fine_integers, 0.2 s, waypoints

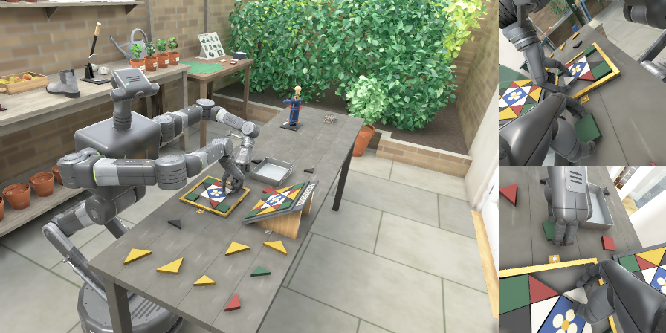R 398 229 29, -21 -21 -96, 66 69 -30, 23, tips 15 25 124, 24 64 125, 6 64 125, -10 43 56, -22 41 51. L 367 386 15, 0 0 -100, -17 98 0, 44, tips 15 -14 124, 24 -73 125, 7 -73 125, -9 -40 62, -21 -39 56. Base. Camera 960 -853 823, -35 80 -48, 90 43 7
39841,22947,2875,-11197,-27818,4212,2329,1507,2548,12420,2352,6399,12530,562,6355,12534,-978,4346,5551,-2199,4149,5075,36737,38630,1451,2753,-31279,16,4369,1483,-1446,12440,2376,-7304,12541,654,-7325,12492,-950,-4046,6174,-2062,-3943,5574,0,0,0

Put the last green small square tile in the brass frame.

39874,22957,2673,-11125,-27837,4232,2543,1507,2448,12420,2352,6599,12530,562,6555,12534,-991,4284,5561,-2165,4150,5074,36703,38621,1294,2744,-31274,46,2879,1592,-3024,12247,2283,-6545,12438,631,-6678,12331,-950,-4046,5874,-2062,-3943,5374,6,16,-1
